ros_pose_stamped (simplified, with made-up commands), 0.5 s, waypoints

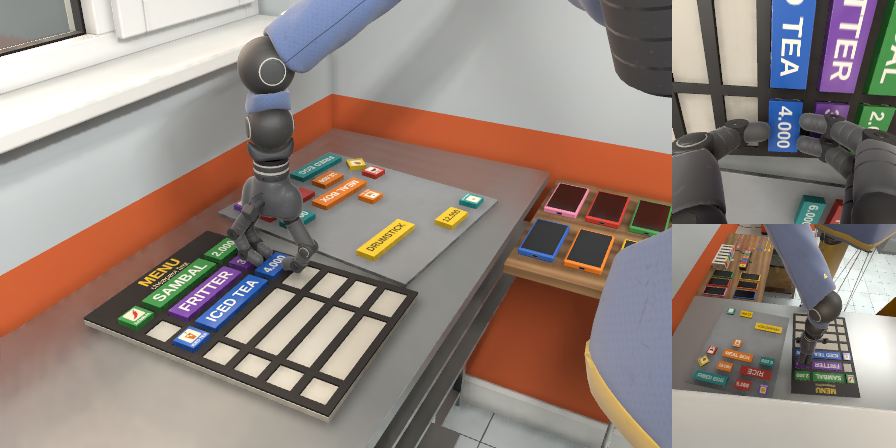R 305 -800 23, 1 -1 -100, 70 -71 2, 32, tips 0 -28 158, 15 27 160, -15 27 160. Base. Camera 494 177 661, -26 -83 -49, -95 30 0
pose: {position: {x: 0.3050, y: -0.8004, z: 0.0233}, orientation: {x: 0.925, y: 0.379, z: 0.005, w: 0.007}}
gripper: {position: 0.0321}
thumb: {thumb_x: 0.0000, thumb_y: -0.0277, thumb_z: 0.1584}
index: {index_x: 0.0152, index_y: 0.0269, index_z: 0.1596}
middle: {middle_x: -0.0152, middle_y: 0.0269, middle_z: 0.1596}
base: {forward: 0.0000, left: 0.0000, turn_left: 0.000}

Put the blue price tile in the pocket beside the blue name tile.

pose: {position: {x: 0.3047, y: -0.8009, z: 0.0287}, orientation: {x: 0.925, y: 0.379, z: 0.004, w: 0.007}}
gripper: {position: 0.0343}
thumb: {thumb_x: 0.0000, thumb_y: -0.0292, thumb_z: 0.1585}
index: {index_x: 0.0152, index_y: 0.0284, index_z: 0.1597}
middle: {middle_x: -0.0152, middle_y: 0.0284, middle_z: 0.1597}
base: {forward: 0.0000, left: 0.0000, turn_left: 0.001}
